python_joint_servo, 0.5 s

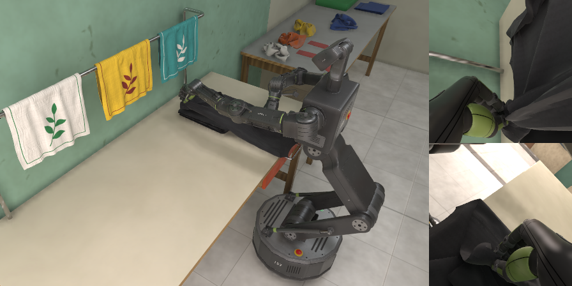R joints 64 32 -71 129 83 -71 -10, 274 7 865, -1 -1 -100, -20 98 0, 0, tips 14 38 125, 21 51 126, 2 50 127, -13 47 122, -28 49 109. L joints 80 4 -60 24 79 -45 -65, 767 87 878, 47 13 -88, -43 90 -9, 0, tips 14 -41 124, 22 -54 127, 3 -50 124, -13 -47 121, -28 -49 109. Torso joints 337. Base. Camera -271 1438 1968, 41 -66 -63, -84 -55 3
right.servo_j([1.124, 0.563, -1.236, 2.252, 1.443, -1.235, -0.182])
right.gripper.move(0.000)
right.move_thumb(0.014, 0.038, 0.125)
right.move_index(0.021, 0.051, 0.126)
right.move_middle(0.002, 0.050, 0.127)
right.move_ring(-0.013, 0.047, 0.122)
right.move_little(-0.028, 0.049, 0.109)
left.servo_j([1.392, 0.077, -1.041, 0.412, 1.387, -0.787, -1.142])
left.gripper.move(0.000)
left.move_thumb(0.014, -0.041, 0.124)
left.move_index(0.022, -0.054, 0.127)
left.move_middle(0.003, -0.050, 0.124)
left.move_ring(-0.013, -0.047, 0.121)
left.move_little(-0.028, -0.049, 0.109)
torso.move(0.337)
base.move(0.000, 0.000, 0.000)

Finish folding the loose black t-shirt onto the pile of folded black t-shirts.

right.servo_j([1.079, 0.578, -1.267, 2.240, 1.409, -1.209, -0.237])
right.move_thumb(0.020, 0.078, 0.104)
right.move_index(0.019, 0.030, 0.116)
right.move_middle(0.005, 0.036, 0.119)
left.servo_j([1.376, 0.087, -1.033, 0.402, 1.390, -0.789, -1.172])
left.move_thumb(0.021, -0.078, 0.103)
left.move_index(0.019, -0.028, 0.115)
left.move_middle(0.005, -0.041, 0.119)
left.move_ring(-0.013, -0.047, 0.122)
